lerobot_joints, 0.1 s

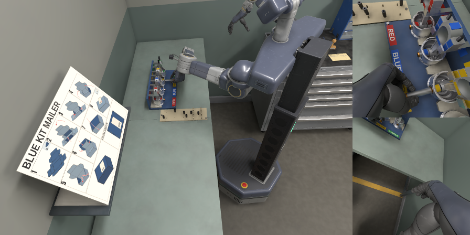R joints 74 81 -56 97 86 -103 -6, 421 -368 242, -23 -11 -97, 88 41 -26, 96, tips 15 -12 123, 21 106 124, 4 106 125, -13 107 122, -28 104 102. L joints 2 89 -119 52 81 -79 -154, 641 114 42, 69 4 -72, 57 -64 52, 2, tips 15 -35 124, 16 -59 126, 7 -45 64, -10 -42 57, -22 -42 52. Torso joints 591. Base. Camera -249 936 1074, 47 -43 -77, -75 -66 -9
{"right_j1.pos": 73.9, "right_j2.pos": 80.5, "right_j3.pos": -56.0, "right_j4.pos": 96.8, "right_j5.pos": 85.8, "right_j6.pos": -102.6, "right_j7.pos": -6.1, "right_grip.pos": 100, "right_thumb_x.pos": 15.0, "right_thumb_y.pos": -12.0, "right_thumb_z.pos": 123.1, "right_index_x.pos": 21.1, "right_index_y.pos": 105.7, "right_index_z.pos": 124.2, "right_middle_x.pos": 4.0, "right_middle_y.pos": 106.3, "right_middle_z.pos": 125.3, "right_ring_x.pos": -12.5, "right_ring_y.pos": 106.7, "right_ring_z.pos": 121.6, "right_little_x.pos": -28.2, "right_little_y.pos": 104.4, "right_little_z.pos": 102.2, "left_j1.pos": 1.6, "left_j2.pos": 89.0, "left_j3.pos": -118.8, "left_j4.pos": 51.8, "left_j5.pos": 81.3, "left_j6.pos": -78.6, "left_j7.pos": -154.4, "left_grip.pos": 2, "left_thumb_x.pos": 14.8, "left_thumb_y.pos": -34.5, "left_thumb_z.pos": 124.4, "left_index_x.pos": 15.6, "left_index_y.pos": -58.9, "left_index_z.pos": 125.8, "left_middle_x.pos": 6.7, "left_middle_y.pos": -44.7, "left_middle_z.pos": 64.3, "left_ring_x.pos": -9.8, "left_ring_y.pos": -42.3, "left_ring_z.pos": 56.7, "left_little_x.pos": -21.5, "left_little_y.pos": -41.9, "left_little_z.pos": 51.5, "t1.pos": 591.2, "forward.pos": 0.0, "left.pos": 0.0, "turn_left.pos": 0.0}

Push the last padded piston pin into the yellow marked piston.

{"right_j1.pos": 73.8, "right_j2.pos": 80.6, "right_j3.pos": -56.1, "right_j4.pos": 96.8, "right_j5.pos": 85.8, "right_j6.pos": -102.6, "right_j7.pos": -6.1, "right_grip.pos": 100, "right_thumb_x.pos": 14.9, "right_thumb_y.pos": -12.0, "right_thumb_z.pos": 123.1, "right_index_x.pos": 21.1, "right_index_y.pos": 105.6, "right_index_z.pos": 124.3, "right_middle_x.pos": 3.9, "right_middle_y.pos": 106.3, "right_middle_z.pos": 125.3, "right_ring_x.pos": -12.6, "right_ring_y.pos": 106.7, "right_ring_z.pos": 121.6, "right_little_x.pos": -28.2, "right_little_y.pos": 104.3, "right_little_z.pos": 102.2, "left_j1.pos": 1.6, "left_j2.pos": 89.0, "left_j3.pos": -118.9, "left_j4.pos": 51.3, "left_j5.pos": 81.3, "left_j6.pos": -78.5, "left_j7.pos": -154.6, "left_grip.pos": 0, "left_thumb_x.pos": 17.8, "left_thumb_y.pos": -47.5, "left_thumb_z.pos": 120.4, "left_index_x.pos": 17.6, "left_index_y.pos": -45.9, "left_index_z.pos": 120.8, "left_middle_x.pos": 6.7, "left_middle_y.pos": -44.7, "left_middle_z.pos": 63.3, "left_ring_x.pos": -9.8, "left_ring_y.pos": -43.3, "left_ring_z.pos": 56.7, "left_little_x.pos": -21.8, "left_little_y.pos": -42.1, "left_little_z.pos": 51.4, "t1.pos": 591.2, "forward.pos": 0.0, "left.pos": 0.1, "turn_left.pos": 0.0}
